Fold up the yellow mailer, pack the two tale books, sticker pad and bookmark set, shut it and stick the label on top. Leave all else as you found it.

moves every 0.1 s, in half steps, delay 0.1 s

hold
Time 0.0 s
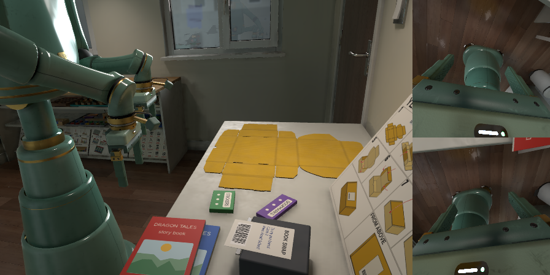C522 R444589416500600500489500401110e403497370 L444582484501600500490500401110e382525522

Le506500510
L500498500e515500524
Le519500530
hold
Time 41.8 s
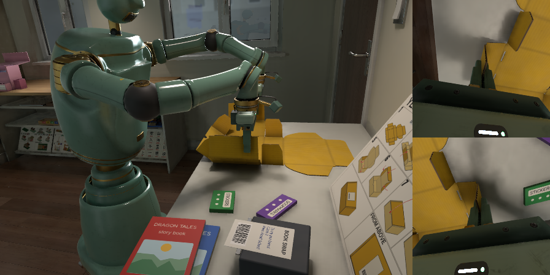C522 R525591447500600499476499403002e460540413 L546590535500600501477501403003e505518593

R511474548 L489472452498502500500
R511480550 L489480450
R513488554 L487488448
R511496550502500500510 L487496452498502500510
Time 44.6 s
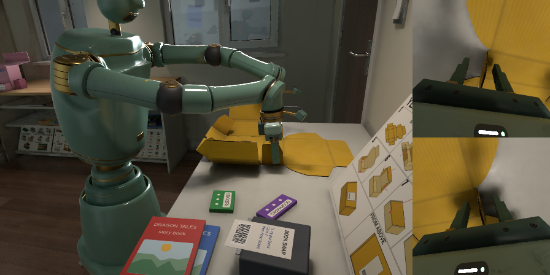C522 R548605455510599498476500403050e473545438 L564604517510599498476501403050e506532566

hold
R498496502498500500478 L496498500498500500478
hold
R500498500500500500500 L500500500500500500500
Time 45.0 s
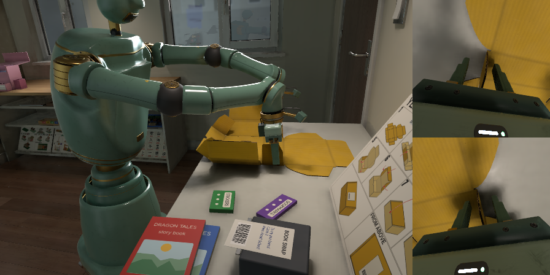C522 R548605455510599497476500403030e473546438 L564605517510599498476500403036e506533566

hold
R498498500500500500486
R500498504
R500498506500500500486
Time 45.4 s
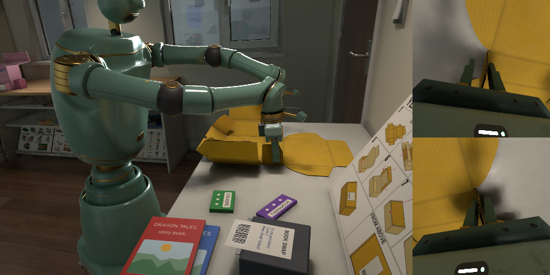C522 R549605455510599497476500403014e473546438 L564605517510599498476500403028e506533566

R500498506
R500498506500500498500 L498496500
R498492504496500484500 L492492500500500502500
R492488500493500472500 L486488502502500506500
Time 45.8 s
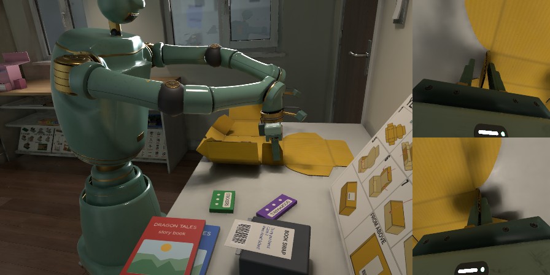C522 R549605457515599495476499403002e472546436 L563604517509600498476500403028e506532567

R488486500493500466500 L482486502
R488488502493500466500 L482486502500500502500
R488488504491498466500 L482488504500500502500
R490488504491498464500 L482490504
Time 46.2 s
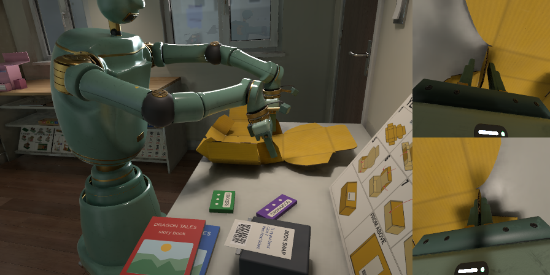C522 R547602457539592490476500403002e465549422 L560602517507600499476500403028e507530569

R488488502491500464500e471510463 L482490504
R488490502493500468500e475510471 L484492504500500500486
R492494502495498478500e484508482 L490494502
L496498500500500500472
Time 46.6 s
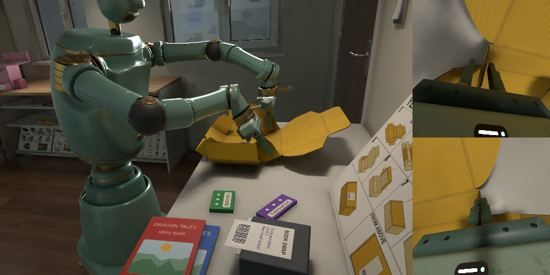C522 R544600458557581486476500403002e460550417 L557600518507600499476500403016e507527572

L498500496
R502500494498502498526
R500500492
R498500494498500502500
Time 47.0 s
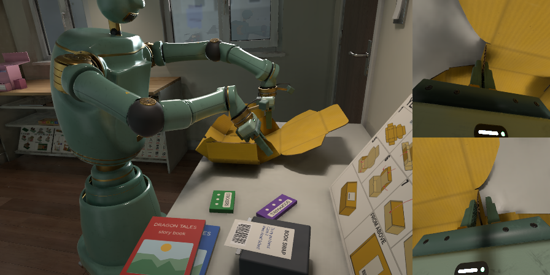C522 R544600457558580486476501403028e459551416 L556600518506600498476500403003e507527572

R494500496502500514500 L498498500500500494500
R490500500507500528500 L496498500498500490500
R488500502507500534500 L496498502498500488500
R490500504507500534500 L496498502498500488500
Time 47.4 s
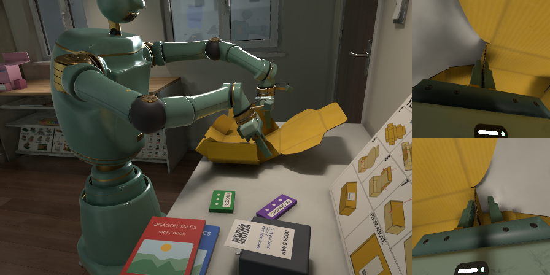C522 R543600457546588489476500403028e461549417 L556600518510599498476500403003e507526574

R488500504509500534500 L496498502498500488500
R488498504509500534500 L496498500498500486500
R486498502507500532500 L496498502498500486500
R486498504507500530500 L494498502496500486500
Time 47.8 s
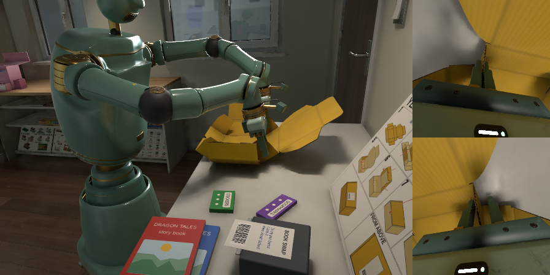C522 R540601458522597494476500403028e466546422 L555600518519598496476501403003e507524578

R486498504507500524500 L494498502496500482500e498480520
R484498504504500516500 L492500502495500476500
R482498502 L490500504495500470500
R480500504 L488500506493500466500
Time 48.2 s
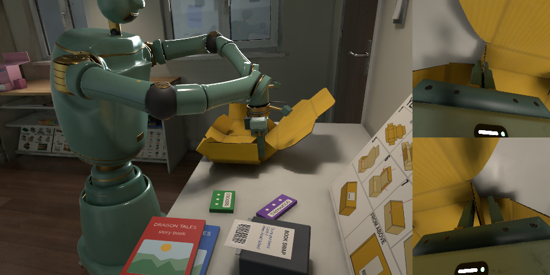C522 R537600459507600499476500403028e469544427 L554599518534594492476500403003e507520583

R480502504 L486502506493500466500
R482502504500500500486 L486502504493500468500
R490500504 L492502502496500480500
R498500504500500500480
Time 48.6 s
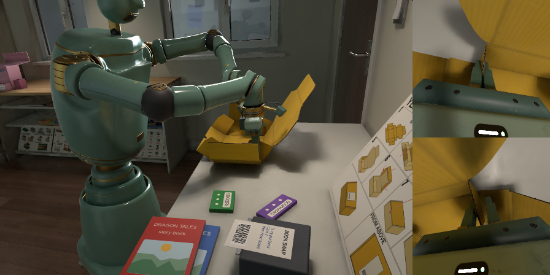C522 R533601460507600499476500403014e467544424 L551599519555582486476500403003e506518588

hold
R500500496 L502502504502498500512
L502502500
R498500498498502498500 L498502494
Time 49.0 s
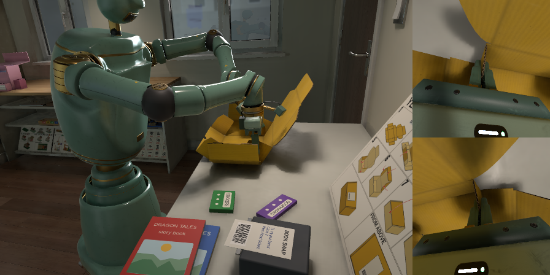C522 R533601461507600499477500403002e467544424 L551599518555582486475499403014e506519589

R496502500496502486500 L490502494
R492506500493500472500 L486504500502500498500
R488508502491500466500 L484504504
R488508502491500466500 L484506504
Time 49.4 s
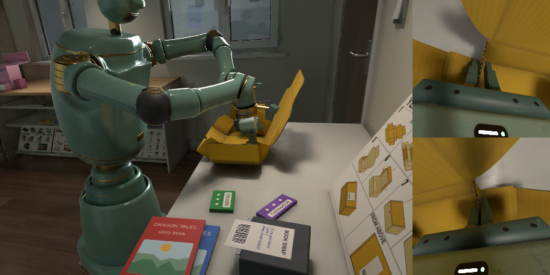C522 R532601460521598495476500403002e464545420 L549600518556582487476501403015e506519588

R488508504491498468500 L484508504
R490508504491498468500 L484510504
R490510502491500466500 L484510504
R490508502491500468500 L482504506500500502510
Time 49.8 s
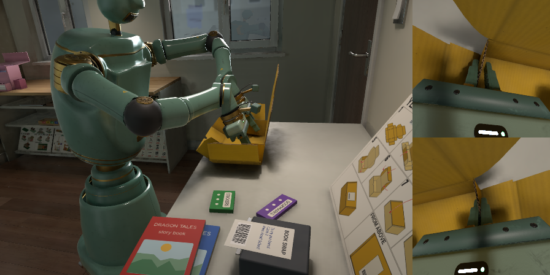C522 R530603461544589489476500403002e458549414 L545602519556582487476501403015e506520588

R494506502496500482500 L466472513504506504500
L448436521510514508510e487440522
Re500496500 L443428523516522512500e481426526
L444436521518528516507
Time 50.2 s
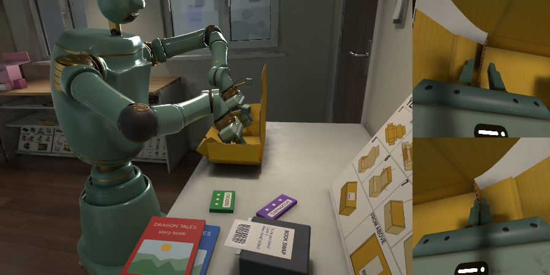C522 R529604461554583487476500403002e455552411 L535592523550586487466506406030e504510593

L456452517518530516500
L468468511516532514508
L478482505514532512500
L484490502514534512508
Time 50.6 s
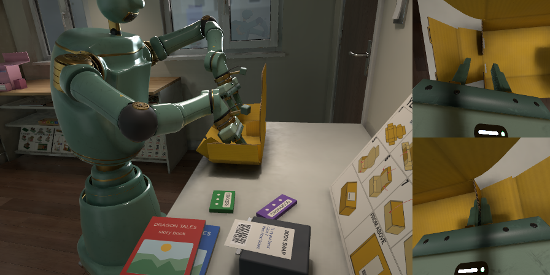C522 R529604461554583487476500403002e455552412 L528585525540591488447512416045e501504597

L488492502514534512500
L488492502512534510508
L488492504512534510500
L488492504514534510507
